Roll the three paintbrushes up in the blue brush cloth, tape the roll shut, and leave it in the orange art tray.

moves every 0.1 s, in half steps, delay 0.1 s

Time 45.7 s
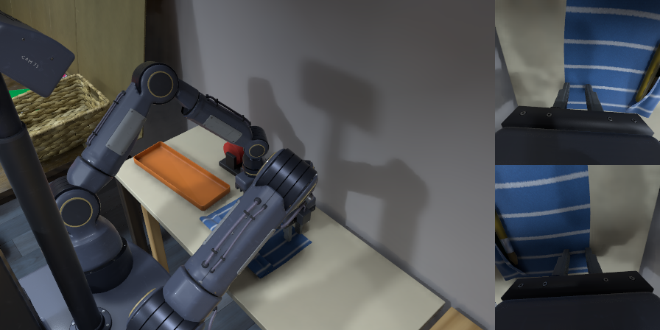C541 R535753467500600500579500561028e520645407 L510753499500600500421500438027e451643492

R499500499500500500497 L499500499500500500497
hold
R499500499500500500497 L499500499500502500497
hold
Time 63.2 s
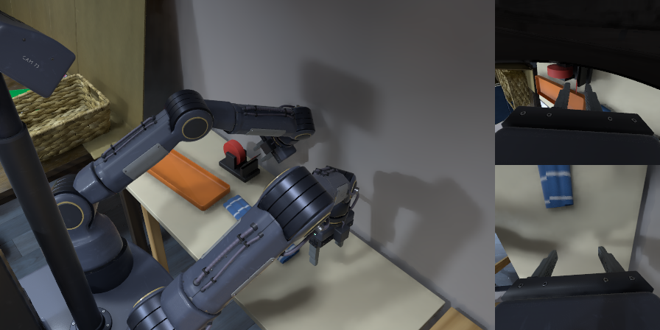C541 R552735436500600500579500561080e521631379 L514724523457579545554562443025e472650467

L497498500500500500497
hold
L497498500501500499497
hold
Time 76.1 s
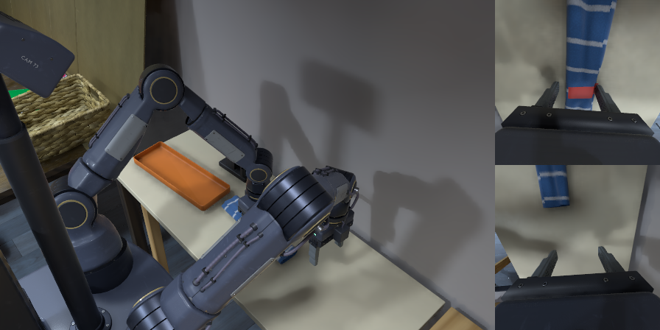C541 R552735436500600500579500561080e521631379 L512753475500600500419500441070e457639480

hold
hold
hold
L494504497500500500495
L489504494
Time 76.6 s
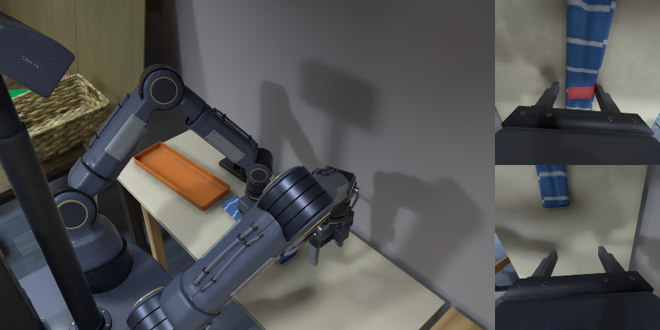C541 R552735436500600500579500561080e521631379 L512753475500600500419500441070e457639480

L485504489
L484504488501502499495
L485504489
L486504491500500500495
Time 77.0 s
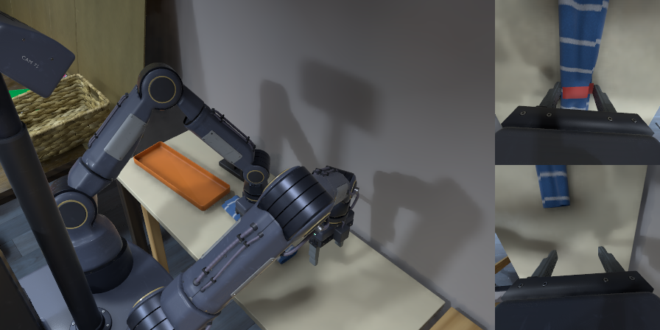C541 R552735436500600500579500561080e521631379 L509753473500600500419500442056e456637479

L486502491
L486502491500500500495
hold
L494502497500500500495
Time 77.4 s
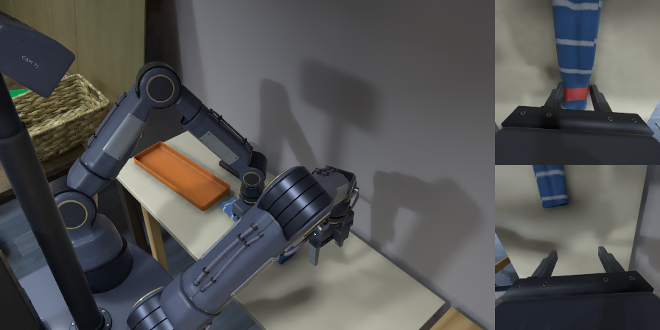C541 R552735436500600500579500561080e521631379 L508753472500600500419501442050e455636479

hold
L499502499500500500495
hold
L500502500500500500495
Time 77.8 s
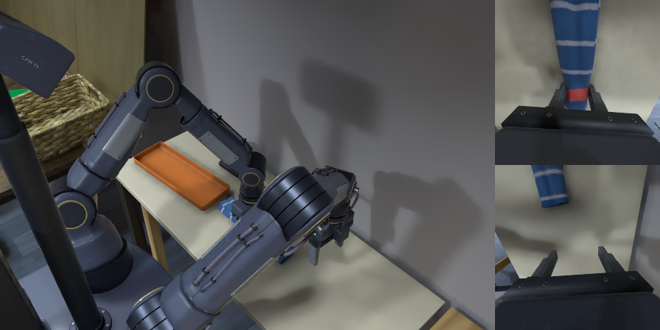C541 R552735436500600500579500561080e521631379 L507753472500600500419500442040e455636479

hold
L500502500501500499495
hold
L497502500500500500495
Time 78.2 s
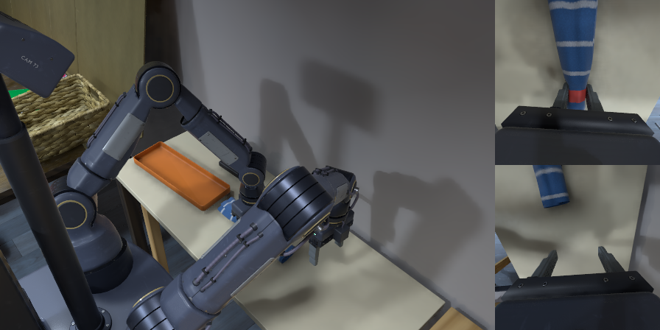C541 R552735436500600500579500561080e521631379 L507753472500600500419500442027e455636479

hold
L500502500500500500495
hold
hold
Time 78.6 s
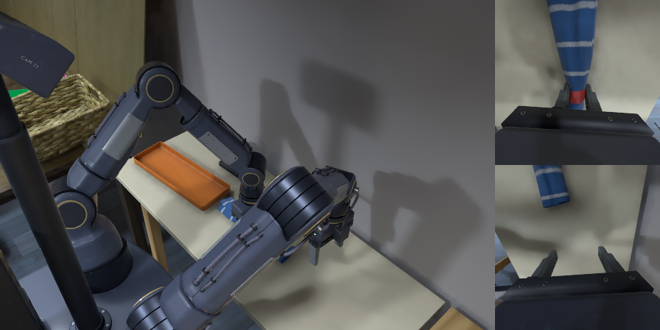C541 R552735436500600500579500561080e521631379 L507753472500600500419500442026e455636479

L500498500
L500494500500500500495
L500490500
L497488500
